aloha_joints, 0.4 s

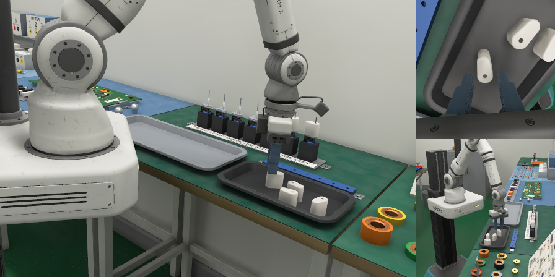R joints -5 34 124 0 22 26, 484 39 855, -1 0 -100, -35 -94 1, 31. Torso joints 528. Base. Camera 97 -739 1212, 27 90 -33, 96 -26 7
[-0.092, 0.596, 2.166, -0.008, 0.391, 0.453, 0.28, 0.528, 0.000, 0.000, 0.000]

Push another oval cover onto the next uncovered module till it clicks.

[-0.093, 0.643, 2.162, -0.009, 0.348, 0.456, 0.28, 0.528, 0.000, 0.000, 0.000]
